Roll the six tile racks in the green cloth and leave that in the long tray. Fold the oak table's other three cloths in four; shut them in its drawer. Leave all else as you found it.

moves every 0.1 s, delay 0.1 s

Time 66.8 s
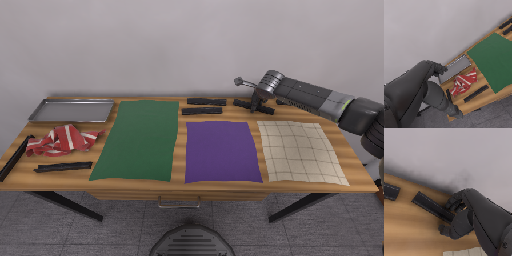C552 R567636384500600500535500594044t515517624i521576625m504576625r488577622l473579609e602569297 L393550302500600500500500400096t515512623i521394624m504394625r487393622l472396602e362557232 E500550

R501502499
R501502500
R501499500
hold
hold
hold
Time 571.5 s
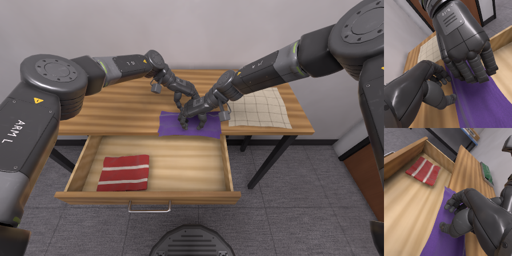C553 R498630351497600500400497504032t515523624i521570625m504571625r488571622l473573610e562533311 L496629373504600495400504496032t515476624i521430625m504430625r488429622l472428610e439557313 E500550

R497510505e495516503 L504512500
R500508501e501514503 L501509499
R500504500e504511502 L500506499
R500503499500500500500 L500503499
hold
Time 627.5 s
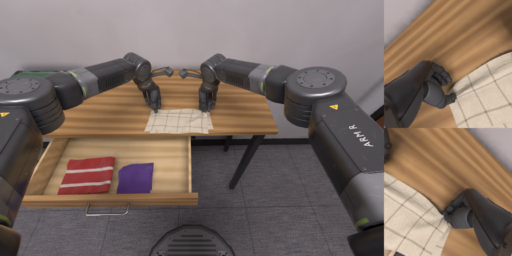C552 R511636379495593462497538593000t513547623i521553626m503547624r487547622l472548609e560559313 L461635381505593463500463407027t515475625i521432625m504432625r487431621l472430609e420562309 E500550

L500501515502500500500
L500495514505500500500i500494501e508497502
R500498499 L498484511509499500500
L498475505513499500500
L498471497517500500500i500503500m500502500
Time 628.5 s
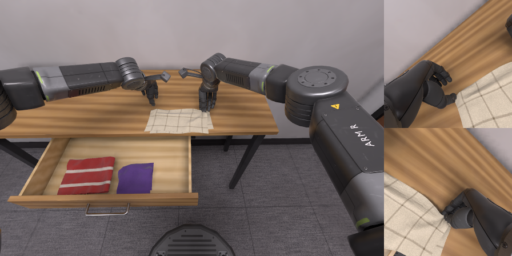C553 R511635378495592462497538593000t513547623i521553626m503547624r487547622l472548609e560559313 L460623377504600506498506400028t515475625i521431625m504431625r487431621l472430609e399552300 E500550

L514497461517505500500e478511484
L524501464516506500500e491518492
L535502465516507500500e503521500
L545503466516507500500e512523507
L551503469515507501500e522524513
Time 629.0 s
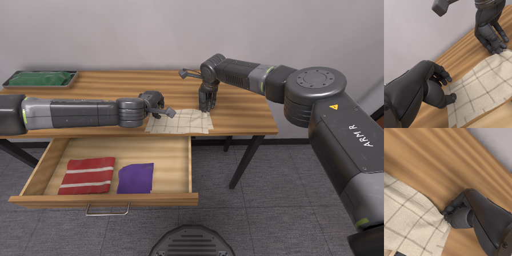C553 R511636379496592462497538593000t513547623i521553626m503547624r487547622l472548609e560559313 L472623360507594533489534406028t515475625i521431625m504432625r487431621l472430609e395560297 E500550

L551503476512506501500e529523516
L548503483509505500500e532519516
L544504490506504500500e533516515
L540505495505503500500e533514513
L539506497504502500500e533514512
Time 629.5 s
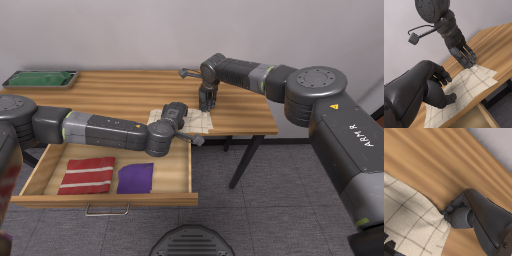C553 R511635379495592462497538593000t513547623i521553626m503547624r487547622l472548609e560559313 L494625354509588546481547413028t515475625i521431625m504432625r487431621l472430609e410569304 E500550

L538507498503502499500e533513510
L537508498502502499500e533513508
L536508498e533512507
L533508498501501500500e531511505
L526506499e525509503
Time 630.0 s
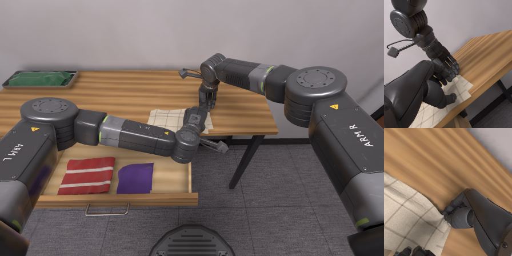C553 R510635379495592462497538593000t513547623i521553626m503547624r487547622l472548609e560559313 L511629353511587548480550416028t515475625i521431625m504432625r487431621l472430609e425575308 E500550

L517503499e516504502
hold
L501500499
hold
hold
R500499499 Lt504498500i500496501m500499500
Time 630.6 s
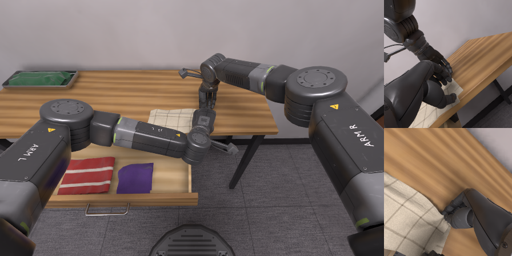C553 R510635379495592462497538593000t513547623i521553626m503547624r487547622l472548609e560559313 L516630353511587549480550416028t515475625i521431625m504432625r487431621l472430609e430576308 E500550

Lt528485497i501476500m500487504r500495501l500499500
Lt547466485i503453492m500458502r499477502l498491500
Lt545449468i504440477m500431487r497447493l493474495
Lt519442457i504454476m501436476r496436478l490459485
Lt494454464i502474481m501461476r497456479l492462480
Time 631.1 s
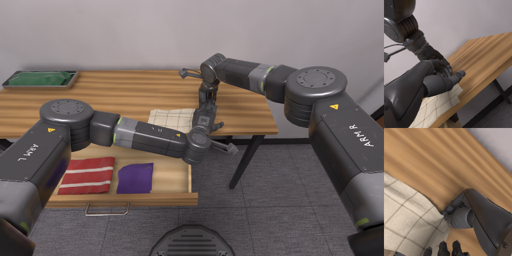C553 R510635379495592462497538593000t513547623i521553626m503547624r487547622l472548609e560559313 L516630353511587549479550416043t570424595i525368608m504363617r484379616l465403604e430576308 E500550

Lt487473478i501489489l495476483
Lt494491492i499499499m500497496
Lt498506505i494521518m499517512r500508506l499499498
Lt494522513i491555530m499570519r502545518l502520512
Lt482536513i492581522m501599487r505586499l510562511
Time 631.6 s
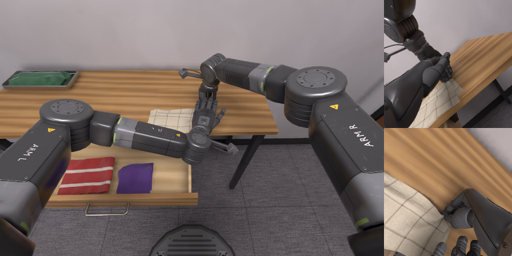C553 R510635379495592462497538593000t513547623i521553626m503547624r487547622l472548609e560559313 L516630353511587549479550416012t557406583i520381618m504377621r483376613l461385592e430576308 E500550

Lt470544501i497565508m502580459r506584461l516576481
Lt473535494i500536498m503535457r505549451l512554460
Li501512498m501507480l509519463
Lt491510497i500504499m500502493
Lt497502498m500500495r500500494l501500495
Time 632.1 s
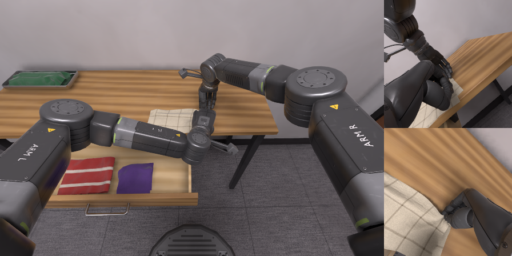C553 R510635379495592462497538593000t513547623i521553626m503547624r487547622l472548609e560559313 L516630353511587549479550416000t525452582i517446626m506456579r490460572l477461562e430576308 E500550

L501501500t497503499i500505498m500500496r500500495
L502504501t498502499
L503508502500500499500
L503510503i501503499
L503511502
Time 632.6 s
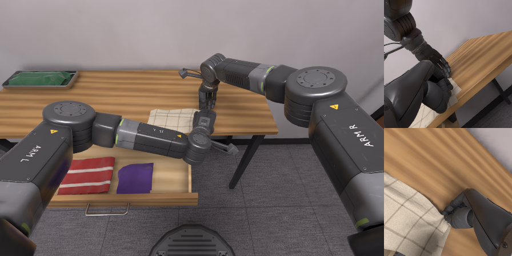C553 R510635379495592462497538593000t513547623i521553626m503547624r487547622l472548609e559559313 L517632354512587548480550416000t521456580i517452624m506456574r490460566l477461560e430577308 E500550

L502510501i500502500
L501508500
L501505500i500499500
Li500498501
L500500499
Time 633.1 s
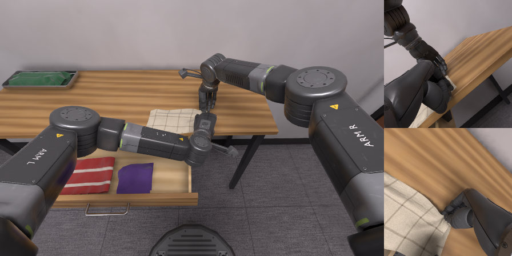C553 R510635379495592462497538593000t513547623i521553626m503547624r487547622l472548609e560559313 L518637355512587548480550416000t521456580i518453624m506456574r490460566l477461560e432580307 E500550

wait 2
L500499499
L500500499
L500501499
L500501499
hold
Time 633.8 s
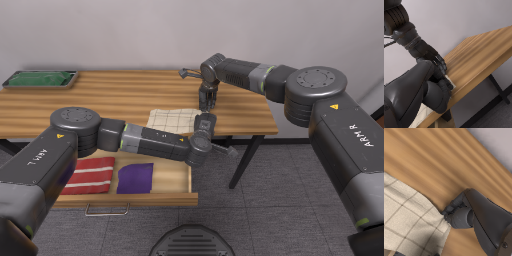C553 R510635379495593462497538593000t513547623i521553626m503547624r487547622l472548609e560559313 L518637355512587549480550416000t521456580i517451625m506456574r490460566l477461560e432581307 E500550

L500501499i500501500
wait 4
R500499500 Li499501500
R500499502
R500499504
R501499505
R501499504
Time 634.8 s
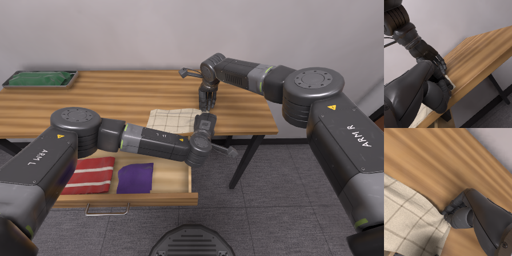C552 R510636380495592462497538593000t513547623i521553626m503547624r487547622l472548609e558560313 L518637355512587549480550416000t521456580i517452625m506456574r490460566l477461560e432581307 E500550

R500499504
R500498504
R500499504
R501499504 Li500502499
R500499504
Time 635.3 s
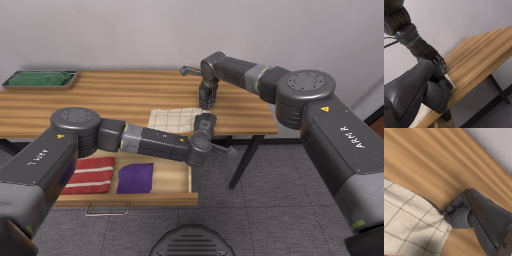C552 R511635382495592462497538593000t513547623i521553626m503547624r487547622l472548609e555562313 L518637355512587549480550416000t521456580i517451625m506456574r490460566l477461560e432581307 E500550

R501499504 L500501499
R501499505 L500501499i499500500
Li499499500
Li499500500
R500499500
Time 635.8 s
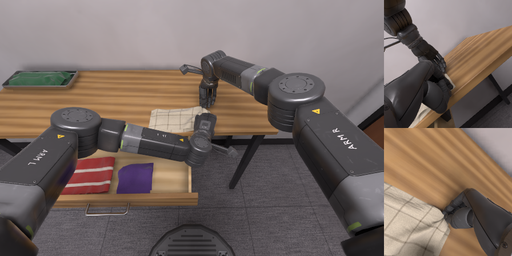C552 R511636384495592462497538593000t513547622i521553626m503547624r487547622l472548609e551563313 L518637355512587549480550416000t521456580i517450625m506456574r490460566l477461560e432581307 E500550

Li499500500
Li500502499
hold
Li500502499
L500501499i501507498
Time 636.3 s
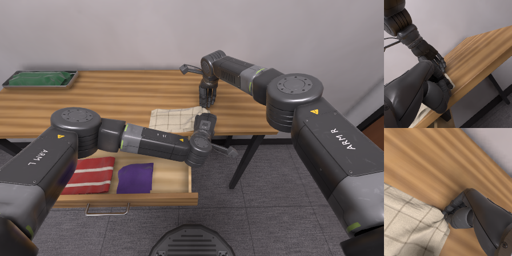C553 R511636385495592462497538593000t513547622i521553626m503547624r487547622l472548609e551563313 L518637355512587549480550416000t521456580i517450625m506456574r490460566l477461560e432581307 E500550

Li501507497e495516492
L500501499500501500500i501508497e491531484
Li501508497e490540478
L499502498e493541476
Li502509496e497541474
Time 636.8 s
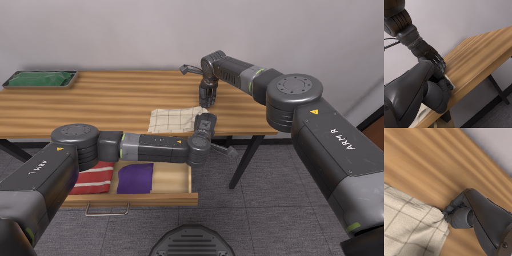C552 R511636385495592462497538593000t513547622i521553626m503547624r487547622l472548609e551563313 L518637355513586549479550416000t521456580i517453624m506456574r490460566l477461560e430590302 E500550

Li501508496e500540472
Le503538470
Li501507497e506537468
Le510535467
Li501507497e513533466
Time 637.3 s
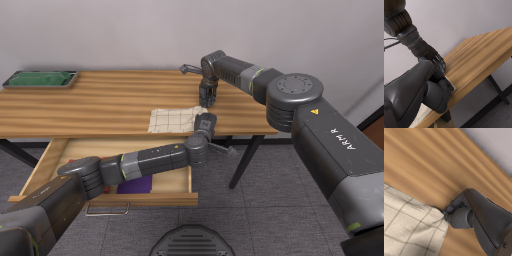C552 R511636385495592462497538593000t513547622i521553626m503547624r487547622l472548609e551563313 L518637355513586549479550416000t521456580i518457623m506456574r490460566l477461560e431611287 E500550

R500498499t505523488i498481491m501495497r500501500l500501500 L499503499e513527471
R500498499502500500500t504508495i500494497m500504499r500508501l499507501 L499502499e507514484
R500497499503500500500t502488501i499509500m500515501r500514501l499517501 L499500499i501505497e501502497
R501496500505499500500t501477502i499516500m499520502r500523501l500519500 L498497499i501505498e498497503
R500496500506499500500t502473503i498518499m500515501r500516500l501512500 L498493498
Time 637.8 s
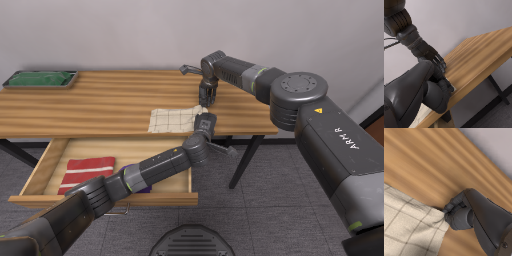C552 R511635385496594465497535594008t515538623i521560626m503561625r487562623l471563610e554562313 L518637355513587549479550416000t521456580i519460621m506456574r490460566l477461560e433617280 E500550

R501497500507500500500t501484502i499510499m501508500r500508499l501508499e514490501 L497487498499501501500
R500498500506501500500t500495501m501503500 L496483498499502501500i499497501
R501498502506500500500 L493481499497503501500i499495502
R500499505506500500500i500499500 L489481499496504501500i499495502
R501499509507500500500t500501500 L480480500495506502500e479490506
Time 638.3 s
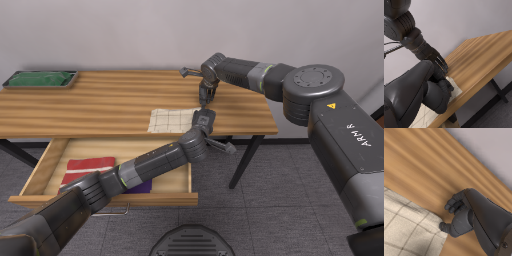C552 R511635386496597474496525597031t515523625i520570625m504569625r487570622l472571609e558558313 L516631355513588546476548415000t521457580i518455623m506456574r490460566l477461560e431615282 E500550

R501499511507501500500 L472483501494508502500i500498501
R501499511507500500500 L465485502493510502500
R501498510507500500500 L462487503493511503500
R501495506507500501500 L462489504493512503500
R502490502506499501500 L463491506493513503500
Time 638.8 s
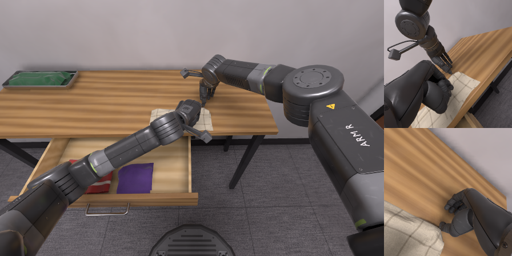C553 R512634392495599487497513599030t515524625i520569625m504569625r487570622l472571609e559558313 L500624355515593533460536416000t521456580i518453624m506456574r490460566l477461560e413605285 E500550

R503484500506498501500 L464492508493514502500
R503481500505497500500 L464494510493514502500
R502482499504496500500 L466495511494513502500
R502484498503495500500 L468496511495512502500
R503487496503494500500 L471496511495512503500
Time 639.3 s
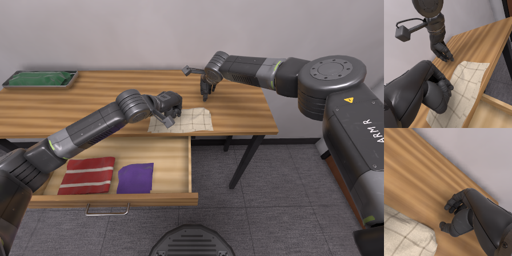C553 R513627393495600494491506599030t515524625i520569625m504569625r487570622l472571609e566553313 L483622360517596520441526424000t521456580i518453624m506456574r490460566l477461560e397591286 E500550

R504488493503492500500 L473497511495512503500e486475504
R503489489502489500500 L475496511496511502500e490478505
R504490486502487500500e519489496 L475496511496510502500
R503492483502484500500 L477497511497510502500
R504492481502483500500 L478497512497510503500
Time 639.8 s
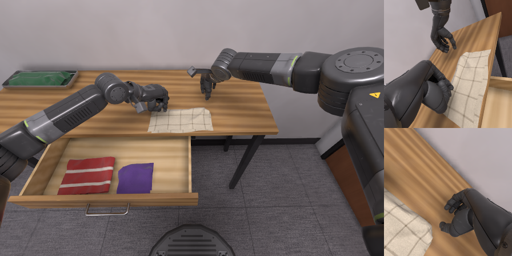C553 R514622388496600498473501596030t515524625i520569625m504569625r487570622l472571609e574548311 L470620365516598510427519434000t521456580i518453624m506456574r490460566l477461560e392582287 E500550

R504494478501481500500 L480498513497510503500
R504494477501481500500 L483498512498509502500
R504495480501484500500 L487499510499507501500
R503497485500488500500 L491499506500505501500
L496498503
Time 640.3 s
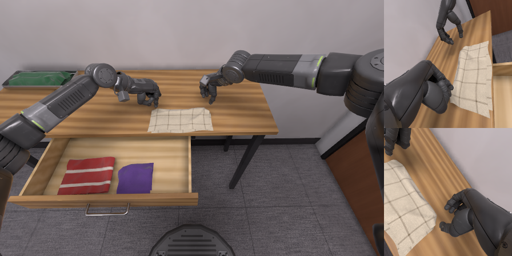C553 R516621380497600499449500586030t515524625i520569625m504569625r487570622l472571609e583547308 L462620370515599505419515443000t521456580i518453624m506456574r490460566l477461560e394580290 E500550

L499498500500501501500
hold
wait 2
Lt500499505i499493502m500500502
L501499499t499505525i498476505m499498517r500501509l501501503
Lt496527542i500459504m498479540r499493535l501503521
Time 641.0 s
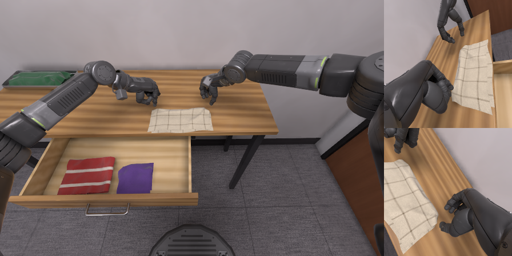C553 R516621379497600498446500584030t515524625i520569625m504569625r487570622l472571609e585548308 L462620371514599505418514444000t521456584i517450625m506457576r490460567l477461560e395580290 E500550

Lt495551536i502452499m498456546r498467552l498482544
Lt496547517i503469497m499447531r498440542l492447542
Lt498531501i504479496m500459511r499447519l492436519
Lm500477500r500467502l497458499
Lr500485498l501482494
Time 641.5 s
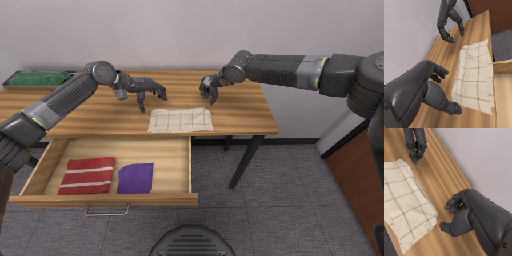C553 R516621379497600498446500584030t515524625i520569625m504569625r487570622l472571609e585548308 L462620371514599505418514444095t515510624i520399626m504400627r488404623l470407608e395580290 E500550

Ll501493496
R500499498t500499500i501501500m500501500r500501500l500501500 Lt500495501i500502501m500502500r500501499l501502501
R500499495500497500500 L503499500500502500500t500489501i500508500m500508500r500509500l500507504
R500499490500493500500m500501500l500501500 L505499501499504501500t500485501i500511500m500512500r500513500l500511505
R500499484501488500500 L509499502498507502500t500488500i500511500m500512500r500513500l500509503
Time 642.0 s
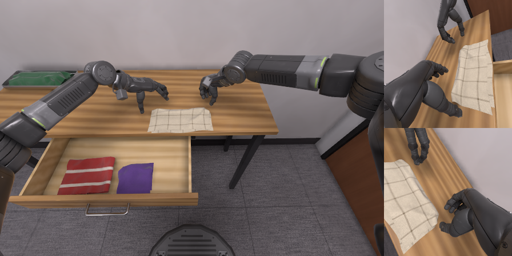C553 R516621378498600498445501583032t515523625i521570625m504570625r487571622l472572609e586548308 L462620371514599505417514445087t515503624i521403626m504399625r488401621l472405607e396580291 E500550

R498499480501485500500 L512500503498509503500t500489500i500511500m500512500r500512500l500509502
R497500478500484500500e509502496 L514501503498511503500t500488500i500512500m500512500r500512500l500511500
R495500478500483500500 L514501504498511502500t500487500i500511500m500512500r500512500l500512500
R494501479500483500500 L514501504498510502500t500489500i500512500m500512500r500512500l500511500
R493501481500483500500 L514502504499510502500t500491500i500511500m500512500r500510500l500505500
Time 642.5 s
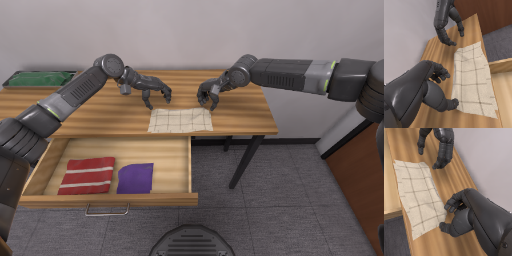C552 R514621369498600498426500567032t515523625i521570625m504570625r487571622l472572609e590550306 L467621373510599499409509459049t515484625i521421626m504419625r488421621l472423609e405579298 E500550

R493501483500483500500 L514502503499510503500t500496499i500503499m500502499r500504500l500501500
R492501484501483500500 L514503503499509503500t500501500i500502500m500501500l500501500
R489501485501482500500 L514502503499509502500t500501500m500501500r500501500
R486502486501482500500 L514502503500509502500t501489498i500507499m500505500
R482503486500481500500 L514503503500509502500t500499500i500502500m500501500
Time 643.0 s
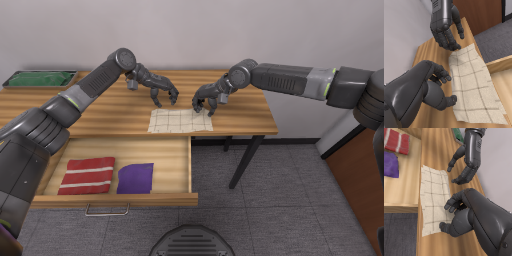C553 R509622361499600499409500543032t515523625i521570625m504570625r487571622l472572609e590555306 L474623375506600496404505474037t515479624i521428625m504427625r488428621l472427609e416577304 E500550

R478504487501481501500 L515504503500509502500t500497500i500502500m500501500
R474504488501481501500e479512508 L515505503500509502500t499503501i500498501m500501501
R472506489501482500500e476511508 L515506503500508502500i500499500m500502500
R473506491501483500500e474511508 L514506502500507502500
R475508493500485500500e473514507 L513506501500506501500t500501500
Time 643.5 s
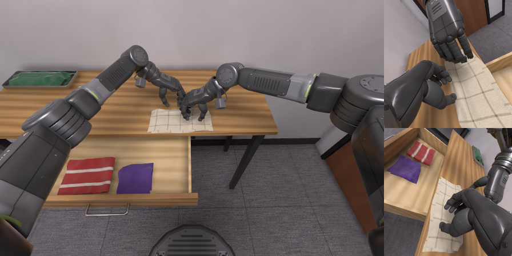C553 R498625356499600500401499513032t515523625i521570625m504570625r487571622l472572609e581561309 L481626377502600495401501488031t515476624i521430625m504429625r488429621l472427609e429575308 E500550

R478509497500488500500e473512506 L512507499500505500500
R480511500500490500500 L511510497500503500500
R485512502501493500500 L509511497501502500500
R490513502 L506512497
R496513501500499500500 L503511498
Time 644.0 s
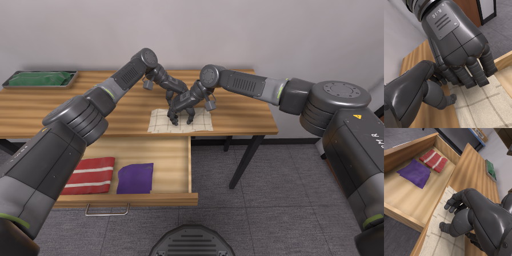C553 R489630355499600499400499495032t515523625i521570625m504570625r487571622l472572609e570567311 L486631377501600495400501494032t515477624i521430625m504430625r488429621l472427609e436576309 E500550

R498511500 L501511498500500500500
R501509499 L500509499
R500506499 L500507499
hold
R500501499 L500500498
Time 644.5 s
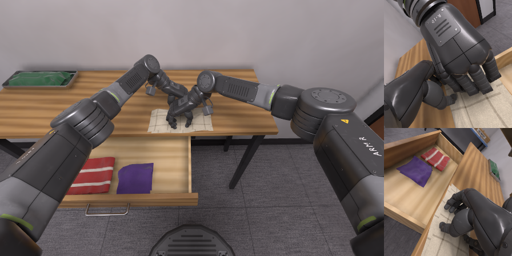C553 R488635356499600499400499495032t515523625i521570625m504570625r487571622l472572609e568570310 L486636377501600495400501494032t515477624i521430625m504430625r488429621l472427609e438577309 E500550

hold
hold
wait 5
L500499498
R500501499 L500501497
R500503499 L500503497
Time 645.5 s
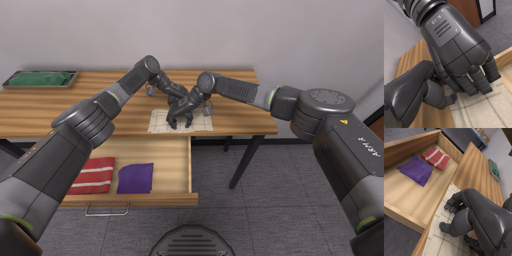C553 R488636356499600499400499495032t515523625i521570625m504570625r487571622l472572609e568570310 L486636377501600495400501494032t515477624i521430625m504430625r488429621l472427609e438577309 E500550

R500504499 L500504498
R500504499 L500504498
L500505498
R500504499
L500504499
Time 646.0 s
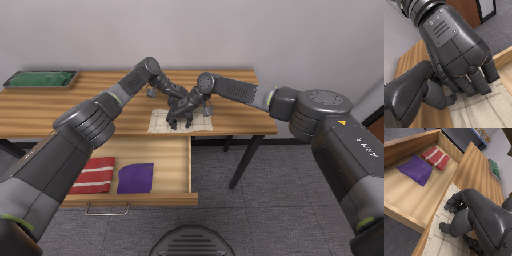C552 R488636357499600500400499495033t515523625i521570625m504570625r487571622l472572609e568571311 L487637377501600495400501494032t515477624i521430625m504430625r488429621l472427609e439577310 E500550

Rt500501499 Lm500499501
Li500499501
hold
Rt500501500 L499504498
Rt500504500i499499500m500499500r500496500l500497500 Lt500499500i500499500m500498501
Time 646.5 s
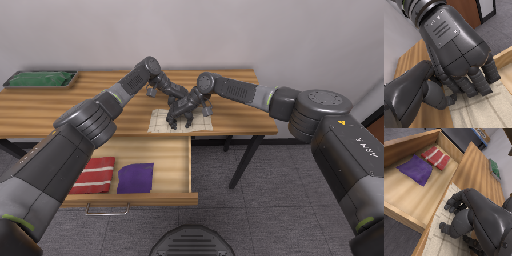C552 R488636357499600500400499495032t515523624i521570625m504570625r487571622l472572609e568571311 L487636377501600495400501494032t515477624i521430626m504430625r488429621l472427609e439577310 E500550

Rt501510498i499495499m500497499r500494500l500495500
Rt501516497i499492499m500496499
Rt501513497m500496499l500496500 Li500499500
Rt501509498i500495499m500496499r500498500 Lt500497501i500503500m500502501r500502500l500503500
Rt501515495i500491498m501494499r500497500l500496500 Lt500495500i500506500m500504500r500505500l500505500
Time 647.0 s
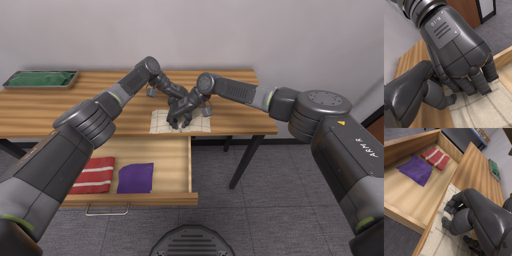C552 R488637357499600499400498495011t516537621i520563624m504565624r487565622l472566609e568571311 L487636377501600495400501494032t515477624i521430626m504430625r488429621l472428609e439577309 E500550

R502503499t502518493i500488496m501493498r500497500 Li500506500m500505500l500505500
Ri500488497m500494499r500497500l500497500 L500504498t500493500i500506500m500505500r500505500l500505500
Rt502514494i500488496m500494499r500496500l501497500 L500503498i500506500m500505500r500505500l501506500
Ri500489497l501497500 Lt500494500i500506500m500505500l501506500
Rt502514494i499488496m500493498r500497500l500497500 Lt500493500i500507500m500505500r500505500l500506500
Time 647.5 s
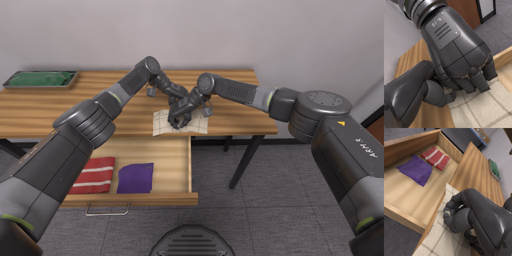C552 R488637357498600499400498495000t517545619i521559623m504559624r487559622l473561609e568571311 L486636377501600495400501494018t515472625i521440626m504438625r488437621l473437609e439577309 E500550

Rr500497500l500497500 Lt500493499i500507499m500505500r500505500l500506500
R502504498t502515494i499487496m500493498l500497500 Lt500493499i500507499m500505500r500505500l500506500
Rt502515493r500498500 Lt500492499i500507499m500505500r500505500l500506500
R501503499t502516493i500486495m501493498r500498500l500498500 Lm500505500r500505500l500506500
Rm501492497r500498500l500498500 Lt499499500i500506499m500505500r500505500l500506500
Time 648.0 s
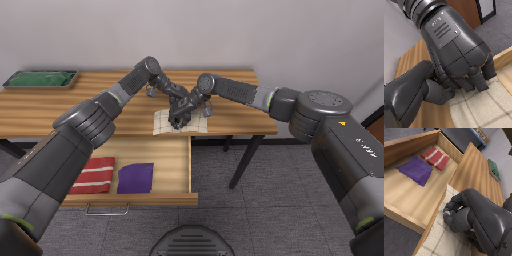C552 R488637357498600500400498495000t516545620i521558624m503558624r487556622l473558609e568571311 L487636377501600495400501494005t516466625i521447626m504444626r488444622l472445610e439577309 E500550

Rt502517492i499485495 Li500506499m500505500r500505500
Rr500498499 Lm500505500r500505500
Rl500499500 Lm500505500r500505500
Rt502518491i499484494m501492497r500498500 Lt500490498i499504499m500501499
Rl500499500 L498504499t501478492i498510496m500504497
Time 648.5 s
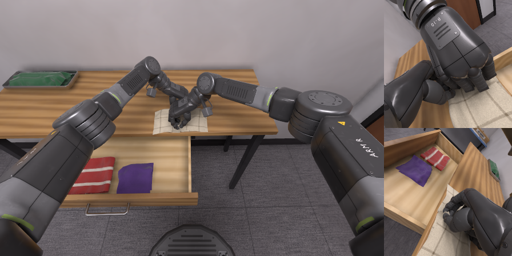C552 R487637357498600499400498495000t517545620i521558625m504557624r487554622l472555609e568571311 L487636377502600495400501494000t516466625i522451625m504450626r488452622l472450610e439577309 E500550

Rt502519491l500499500 Lt503468486i497516493m501507496
Lt503466484i498518491m501509495l500501500
Rr501499499
R502504498l500499500
Rr500498500 L499503499i498519491
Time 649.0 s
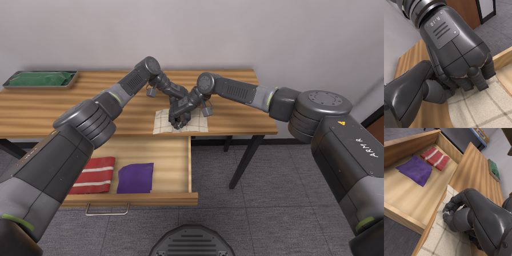C552 R488636357498600500400498495000t517545621i522558625m505557625r488553622l472554609e568571311 L487636377501600495400501494000t516463625i521450626m504450625r488453622l472451610e439577309 E500550

hold
hold
R502503498
hold
Rt502519491
R501504498m500491497
Ri498483493m500491496
Rt502520490
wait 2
R502503499
R502502499 L499501499
R502499499 L498499499
R502496499501499499500 L498496499
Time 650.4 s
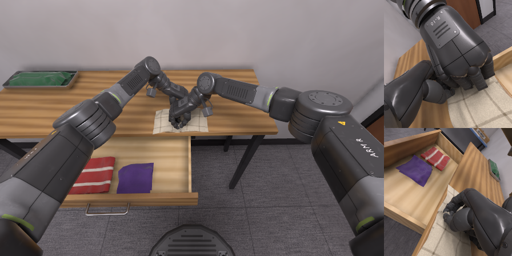C552 R488636357498600499400498495000t516545621i520558625m504556625r487552622l472553609e568571311 L487636377501600495400501494000t516463625i521450626m504450625r488453622l472451610e438577309 E500550

R502492499 L498492499
R501488498l500499500 L499488498
R501485498 L500484498
R501483498 L500482498m501508496
R501480498 L500479498
